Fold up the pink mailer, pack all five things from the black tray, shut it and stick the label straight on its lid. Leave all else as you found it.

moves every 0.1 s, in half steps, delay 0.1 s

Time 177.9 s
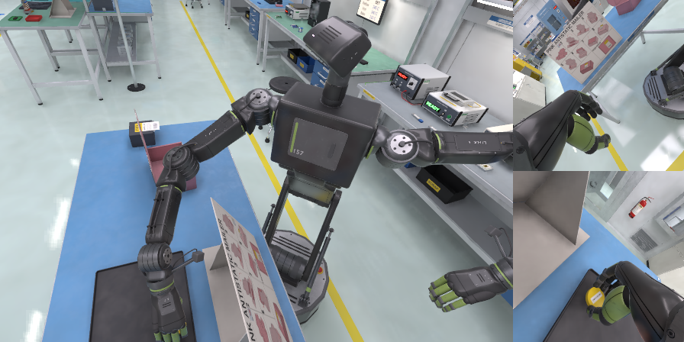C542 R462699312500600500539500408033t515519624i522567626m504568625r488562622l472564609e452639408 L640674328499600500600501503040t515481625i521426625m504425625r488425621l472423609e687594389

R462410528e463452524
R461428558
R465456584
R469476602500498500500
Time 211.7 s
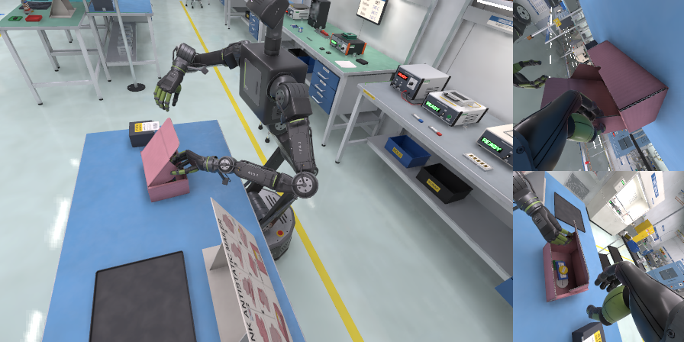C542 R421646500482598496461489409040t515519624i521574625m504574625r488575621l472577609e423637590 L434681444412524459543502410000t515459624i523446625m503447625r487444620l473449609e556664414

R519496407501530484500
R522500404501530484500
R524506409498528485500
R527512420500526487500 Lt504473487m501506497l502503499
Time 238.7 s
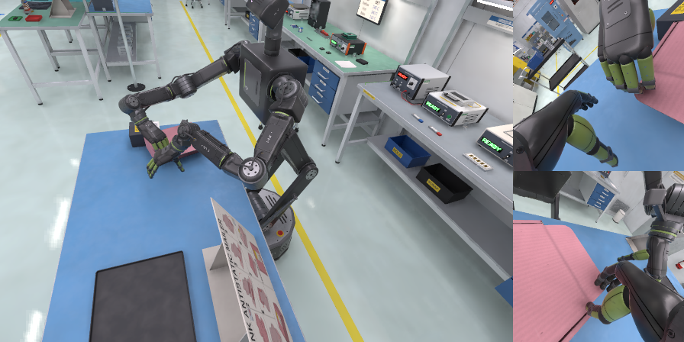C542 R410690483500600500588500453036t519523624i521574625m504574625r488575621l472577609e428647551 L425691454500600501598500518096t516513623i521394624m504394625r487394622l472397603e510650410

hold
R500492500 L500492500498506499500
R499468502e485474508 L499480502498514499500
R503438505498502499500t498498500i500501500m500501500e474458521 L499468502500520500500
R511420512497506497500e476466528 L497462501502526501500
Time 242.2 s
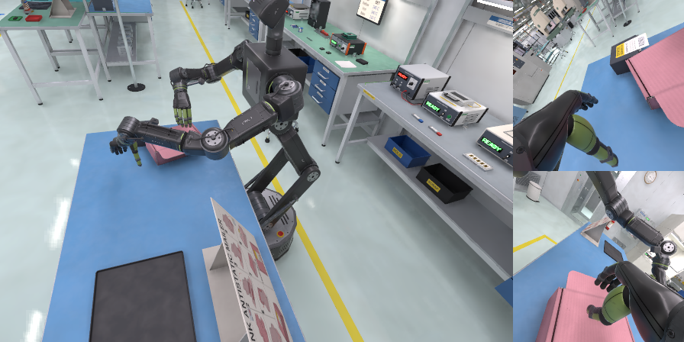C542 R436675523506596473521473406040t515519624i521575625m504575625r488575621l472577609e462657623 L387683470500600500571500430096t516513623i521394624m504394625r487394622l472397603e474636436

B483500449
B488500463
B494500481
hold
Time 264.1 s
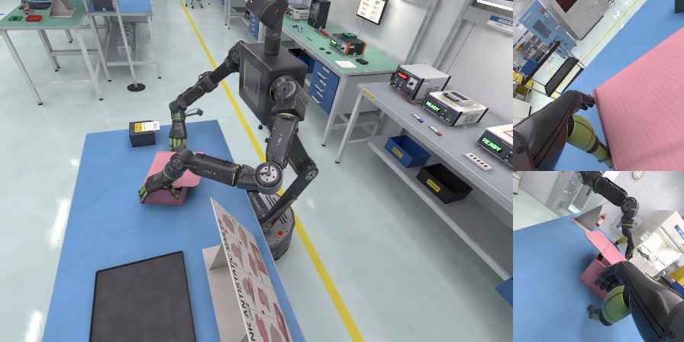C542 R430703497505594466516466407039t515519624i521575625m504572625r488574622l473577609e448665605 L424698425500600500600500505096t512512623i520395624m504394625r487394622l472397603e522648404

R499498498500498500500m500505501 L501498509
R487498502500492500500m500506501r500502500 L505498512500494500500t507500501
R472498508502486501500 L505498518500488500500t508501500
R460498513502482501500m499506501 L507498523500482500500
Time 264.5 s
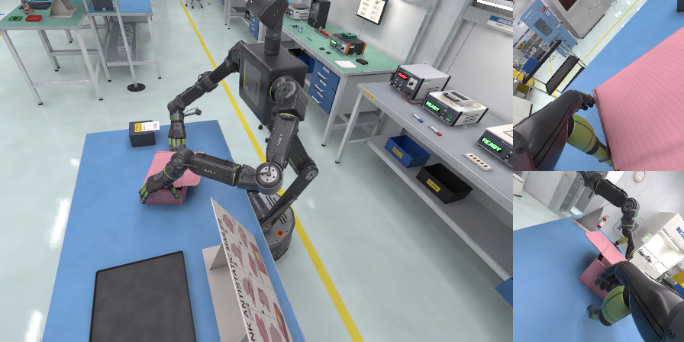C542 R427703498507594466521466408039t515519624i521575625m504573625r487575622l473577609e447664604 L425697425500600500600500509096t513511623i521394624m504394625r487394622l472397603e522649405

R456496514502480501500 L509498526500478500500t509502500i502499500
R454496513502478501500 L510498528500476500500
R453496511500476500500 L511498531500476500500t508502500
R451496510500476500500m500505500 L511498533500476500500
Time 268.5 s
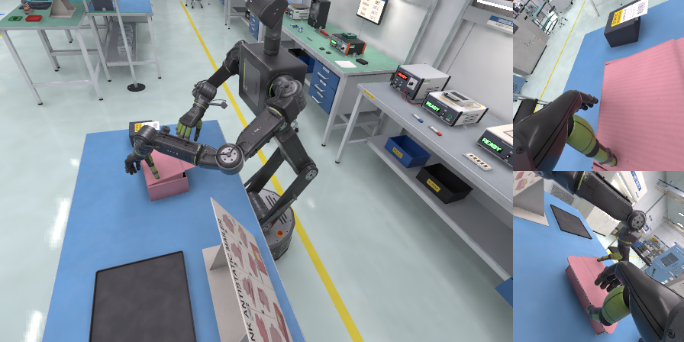C542 R445676484487597479450475417040t515519624i521575625m504575625r487575622l473577609e443669582 L405692450514599491585483450096t514513623i521394624m504394625r487394622l472397603e490645421

R512500489
R505500497
R501498502500500500500
Lt502499501
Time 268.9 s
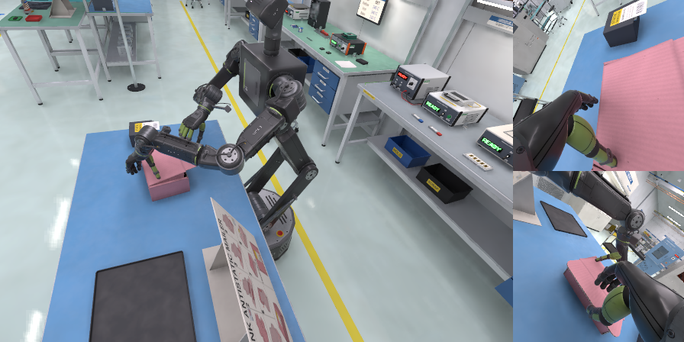C542 R446676482485597479445474421040t515519624i521575625m504575625r487575622l473577609e445672576 L406692450515599491585483450096t514513622i521394624m504394625r487394622l472397603e491645421

R502500501499500502500 Lt502498501
R509512499494502505500 L506502500501498502500
R515526498489506507500 L508502500t503498501
R520532498487508509500 L510504501501496502500
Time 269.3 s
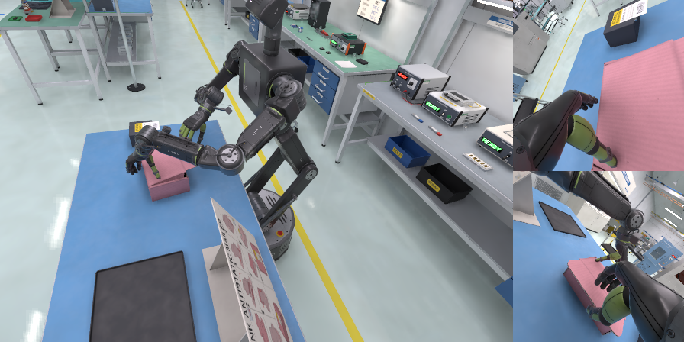C542 R448679481482595475444469423040t515519624i521575625m504575625r487575622l473577609e448674578 L406692450514599491586484451096t514512623i521394624m504394625r487394622l472397603e491645420

R521534498486506510500 L512502502
R517532499489504509500
R512532502492504506500 Lt502497501
R506532502
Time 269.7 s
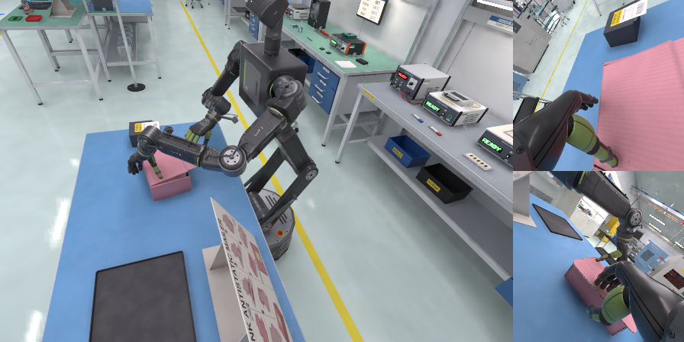C542 R451686481475592469443460428040t515519624i521575625m504575625r487575622l473577609e456679583 L407692450514599492586484452096t516513623i521394624m504394625r487394622l472397603e492646420

R504532501
R504530501e505500512
R503528503e503500509
R503528503m501499500e505502510 Lt499500500
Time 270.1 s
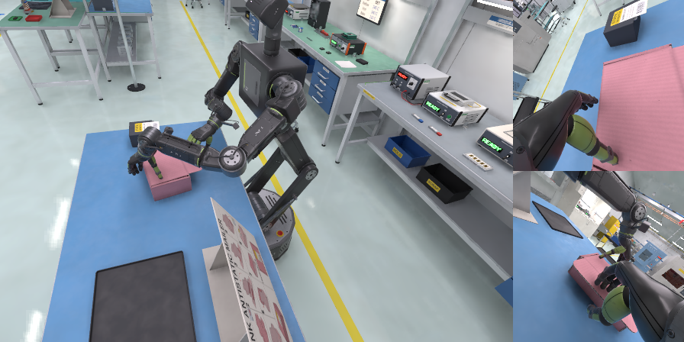C542 R451693481475591468443459429040t515519624i521575625m504575625r487575622l473577609e458679586 L407692450514599492586484452096t517511623i521394624m504394625r487394622l472397603e493646420

R503528503e508502509 Lt498501500
R500526500e505500506 Lt498501500
R497526497 Lt498501500
R493526496
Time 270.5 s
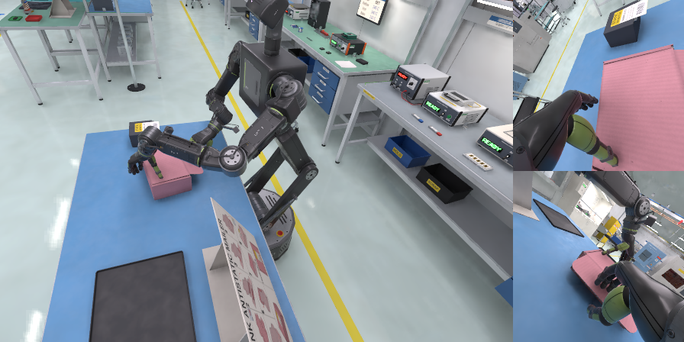C542 R451697481474591468443458429040t515519624i521575625m504575625r487575622l473577609e459680587 L407692450514599492586484452096t516513623i521394624m504394625r487394622l472397603e493646420

R491524495m500498501
R489522495
R491520495 Lt499499500
R494516498m500501500
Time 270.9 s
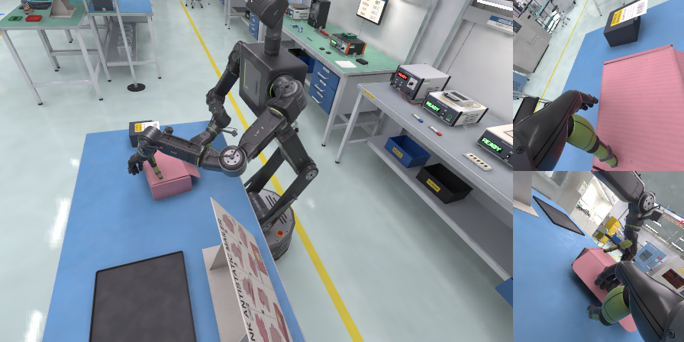C542 R449700480473591468444458429039t515519624i521575625m504573625r488574620l473577609e459680587 L407692450514599492586484452096t515513623i521394624m504394625r487394622l472397603e493646420

R501514502r500501502
R515510511r500502502
R528504517 Lt501500500
R536498519 L501498502
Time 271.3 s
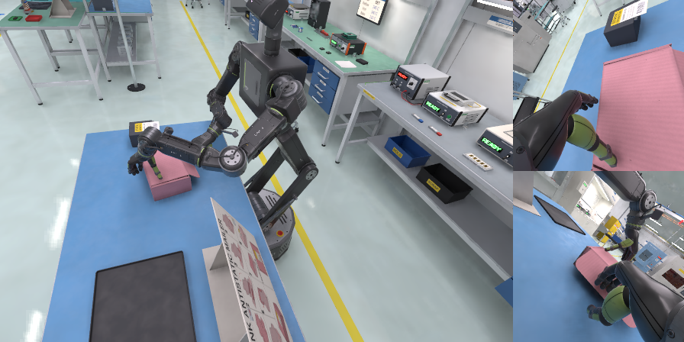C542 R452702481474591468443459429040t515519624i521575625m504574625r488575622l473577609e461680589 L407692450513599492586484452096t514512623i521394624m504394625r487394622l472397603e493646420

R540494521r500501501e516506509
R540494519e514504509
R535492517e515504507
R520494510r500500499
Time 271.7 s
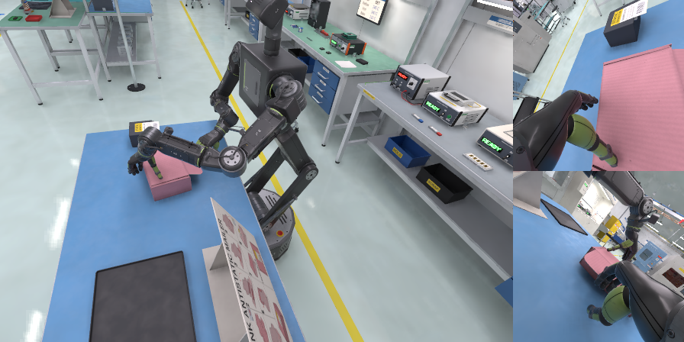C542 R460701485474591468443459429040t515519624i521575625m504574625r488576623l473577609e465682591 L407692450513599492586484452096t515512623i521394624m504394625r487394622l472397603e493646420

Rr500499499
R502498501
hold
R502498501498502501500t500505500i500495500m500494500r500494500l500493500
R498504499489504507500t500511500i500489500m500488500r500488500l500487500 L504498501500498500500
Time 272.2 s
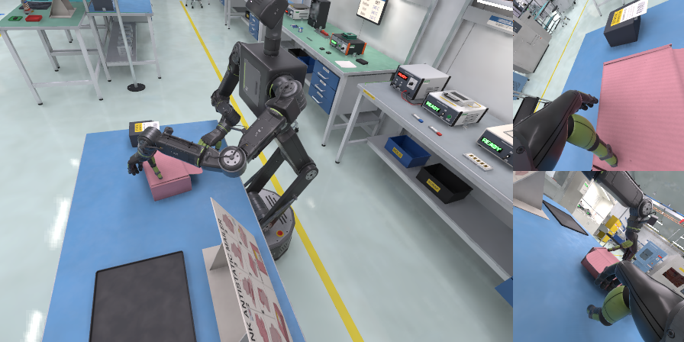C542 R461700486474591468443459429038t515520624i521574625m504573625r488574622l473576609e466682591 L407692450513599492586484452096t515512623i521394624m504394625r487394622l472397603e493646420

R494510498481506513500t500511500i500489500m500488500r500488500l500488500 L506496502
R492512498478506516500t500508500i500495500m500494499r500494500l500495500 L506496502501498498500
R492514498476506518500t500502500i500496500m500497499r500497500l500498500 L506498502499498498500
R490514497476506518500i500499500m499500500 L503498503
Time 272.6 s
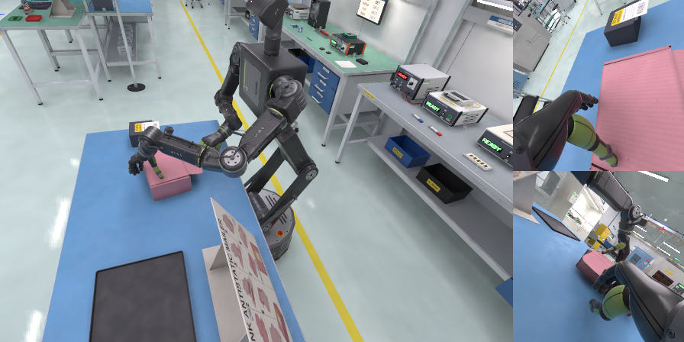C542 R458703484463582456445442439017t515531624i521564625m504562625r488563622l473565609e471683596 L408692450515599492587483454096t515512623i521394624m504394625r487394622l472397603e493646419

R490514497476506518500t500504499i500496499m500498500e519504506 L503496503498498499500
R493514496476508516500t500502500i500499500m500499500l500499500e515504500 L506496502
R493512496479506512500t501507498i500496499m500498499e512504495 L506498502501498498500
R489504495t500498500i500502500m500501500 L504498501499498498500
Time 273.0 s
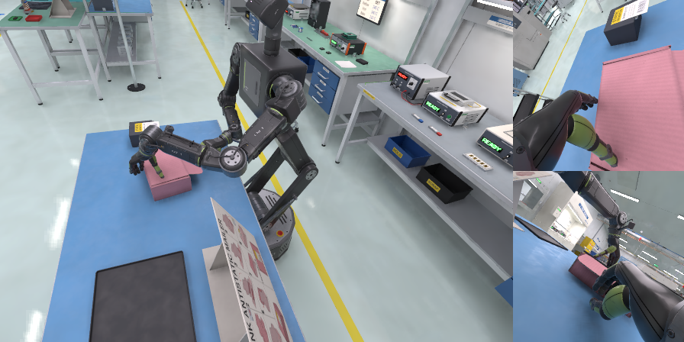C542 R456706483452568445450427453012t515534624i521561625m504561625r488562622l473564609e475684597 L409692450516598492587482455096t515512623i521394624m504394625r487394622l472397603e493646419

R485498493497500503500t500505499i500498500m500498500 L501496502499498496500
R487492494t501510498i499496499m500497500 L499494502497500495500
R491486495t501514496i499493498m500496499 L499494502495500494500
R493480496t499495502i500502501m500502501 L501492504496500493500
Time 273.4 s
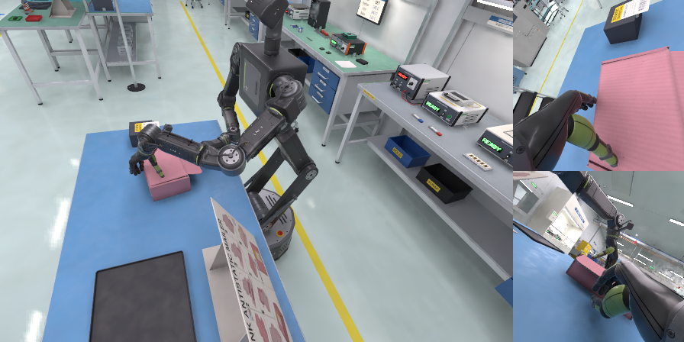C542 R453705482451567444451426454000t516543621i520557624m504558624r488561622l473564609e474684596 L409692450519598490587478456096t515512623i521393624m504394625r487394622l472397603e491645420

R494474498m500503501 L501492504497500491500
R496472499t499489503 L499492504495500490500i500501500
R498472499 L499492504495500490500
R500482500 Li501501500
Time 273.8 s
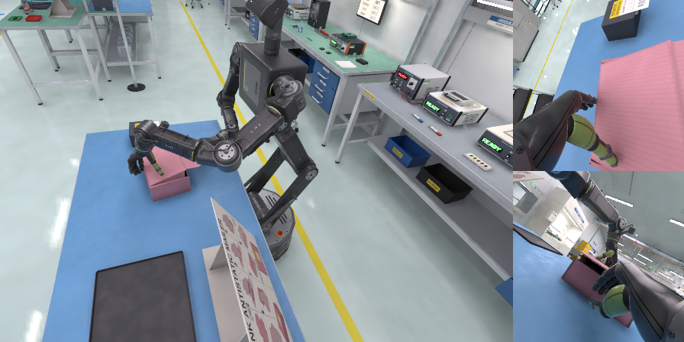C542 R452699481451567444451426454013t515533624i521561626m504561625r488562622l473564609e473683595 L409690451527595487585470457096t515512623i520396625m504394625r487394622l472397603e487642423

hold
Li501496499
R502498501
Rt500494500i500506500m500506500r500506500l500506500 Li501495498
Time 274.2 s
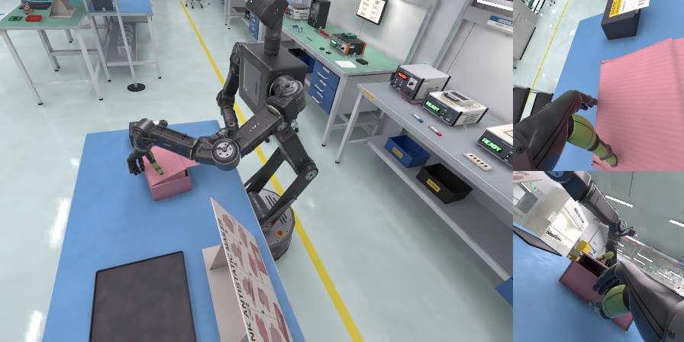C542 R452698481451567444451426454013t515532624i521561626m504561625r488562622l473564609e473683595 L409690451527595486585470457096t515512623i521396625m504394625r487394622l472397603e487642423

R498496501501500498500t500487500i500513500m500514500r500513500l500512500 L502496501499500498500i500498499
R496494501503498497500l500512500 L502496499497500495500
R492492498506496495500 L500494500496500493500
R489490496507496496500 L499494502495500490500
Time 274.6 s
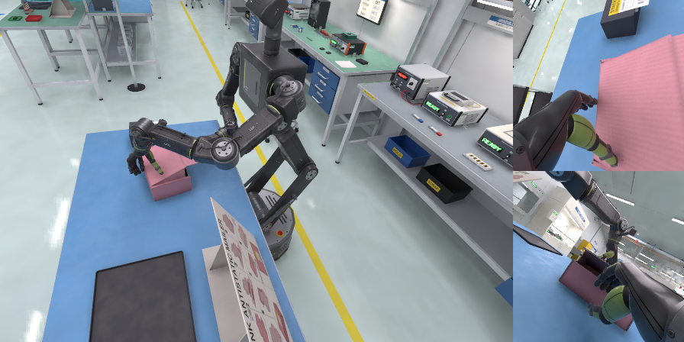C542 R451698481453569445450428452038t515520624i521573626m504574625r488574622l473576609e471683595 L409690450530594485584466458096t515512623i521397625m504394625r487394622l472397603e485641424

R489490496508498494500 L499492504495500490500i500496499
R489488495508498494500 L499492504495500490500
R489486495508496494500 L499494504496500493500
R487486494510496495500 L499494504496500493500i500499500
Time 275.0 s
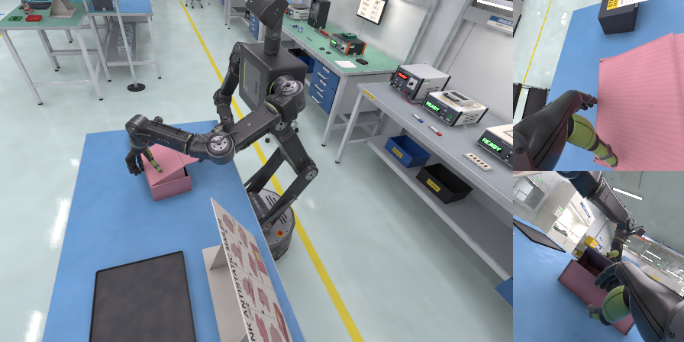C542 R448696480457575449448433446040t515519624i521574626m504575625r488575622l473577609e467682594 L408689451537591482581459459096t515512623i521393624m504394625r487394622l472397603e481638428

R487486494510498495500 L499494502496500493500i500501500
R487486494509498492500 L499494502496500493500
R483486493511496493500 L499494502495500494500
R482486490510496495500 L499494502497500495500
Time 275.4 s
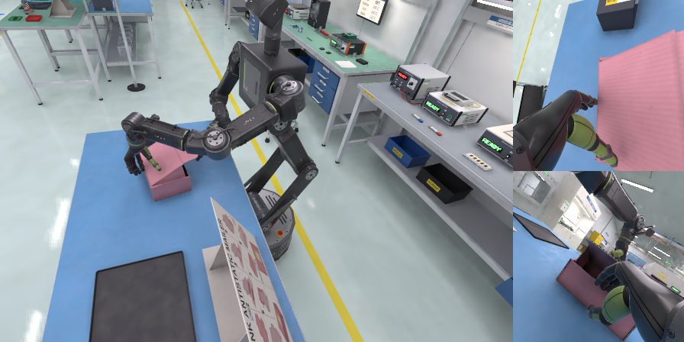C542 R445693478462580454446440440040t515519624i521574626m504575625r488575622l473577609e461680591 L408688451542588479579453461096t515512623i520398625m504394625r487394622l472397603e478636431

R482490490511496493500 Li501496499
R483494488512496493500
R480494490512496493500
R482494490510496495500
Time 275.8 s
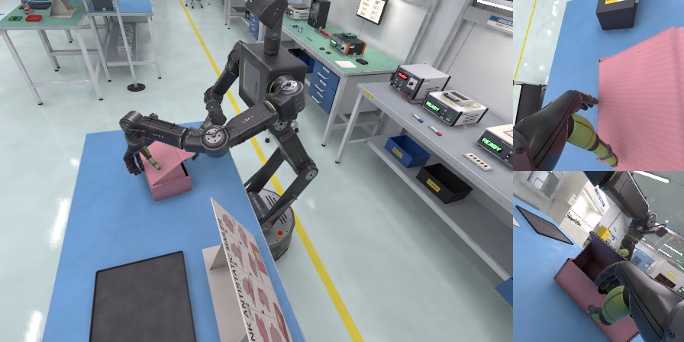C542 R440692476468586460445449434040t515519624i521574626m504575625r488575622l473577609e455677587 L407688451543588479578452461096t515512623i521395624m504394625r487394622l472397603e477636432

R489494495507498496500
hold
hold
hold
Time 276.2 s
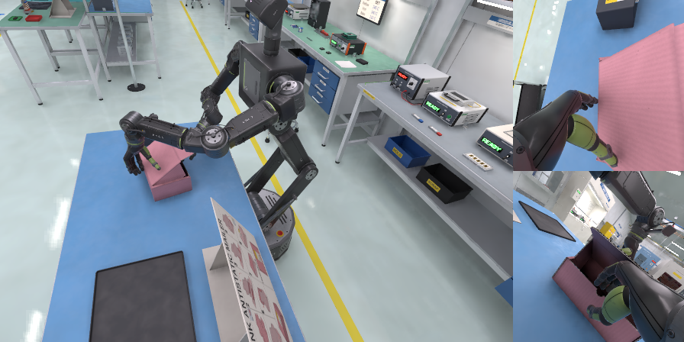C542 R439692475470588463445452432040t515519624i521574626m504575625r488575622l473577609e453676585 L407688451543588479578452461096t515512623i521394624m504394625r487394622l472397603e477636432

R525496514500496500500e498496512
R546496527502494499500
R556500534502494499500 L504498501501500502500
R563506534502496499500 L504500501503500505500
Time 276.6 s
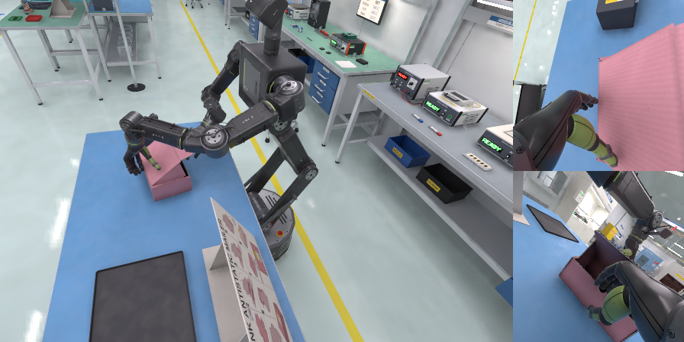C542 R447692480472588462447453429040t515519624i521574626m504575625r488575622l473577609e454677589 L408688451543588479579452461096t515512623i521394624m504394625r487394622l472397603e478636431

R563512532 L504502499503500509500
R558516530502500499500e531512522 L506502495505500512500
R542526521e521506519 L507504496507500512500
R524532511 L509506497508500515500
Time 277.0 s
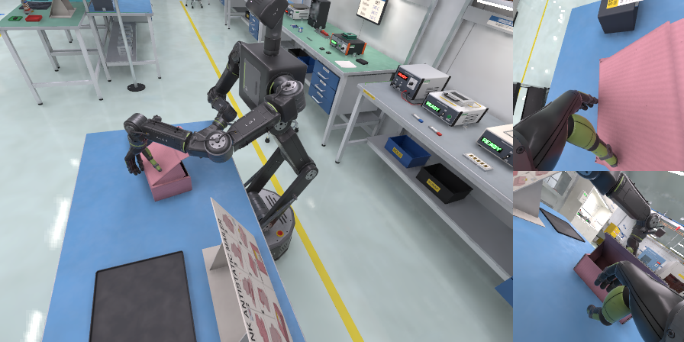C542 R458696486473589463447454428040t515519624i521574626m504575625r488575622l473577609e461679594 L408689451536592482582460459096t515513623i521394624m504394625r487394622l472397603e482639427

R509524505 L507506496507500517500
L507508496507500517500
L507508498508500515500t500499501
L509510497508500515500
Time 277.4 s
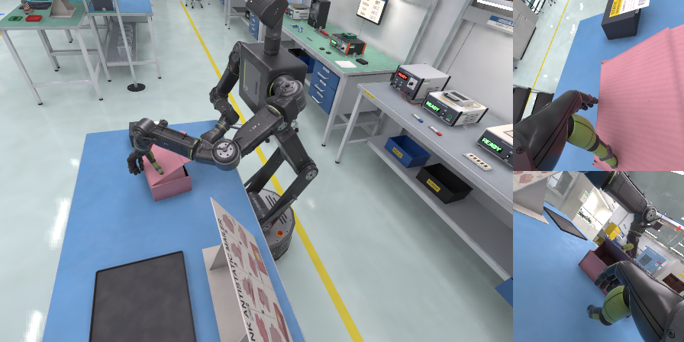C542 R459699487473589464447454428040t515519624i521574626m504575625r488575622l473577609e463679595 L409690451524596487586473457096t516514622i521394624m504394625r487394622l472397603e488643422

L507508498507500512500t499497501
L505506497505500510500
L504504499504500507500
Lt499496501
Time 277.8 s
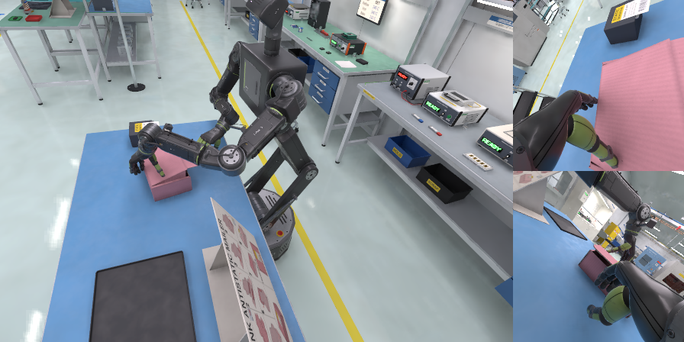C542 R459699487473589464447454428040t515519624i521574626m504575625r488575622l473577609e463679595 L409691450517598491588481456096t516513622i521394624m504394625r487394622l472397603e493646419

L502502499
L502502499500500500500t498497500
R502496501 Lt498498500
R500488500502500499500 L502502501500500500500t498500499
R500480500506500495500 L502500501t498503499
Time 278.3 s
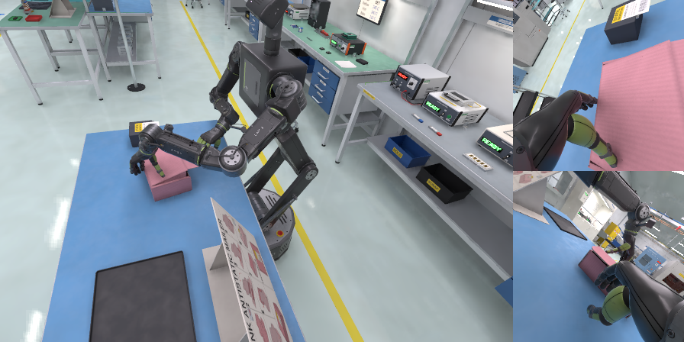C542 R459698487473589464447455428040t515519624i521574626m504575625r488575622l473577609e462679595 L409691450518598491588480456096t515513622i521394624m504394625r487394622l472397603e493646419

R500476500506500495500 L502498501499500498500t498503499
R501476498505500497500
R497484497 L501496502499500498500
R493494496 L501494503497500495500t501498502
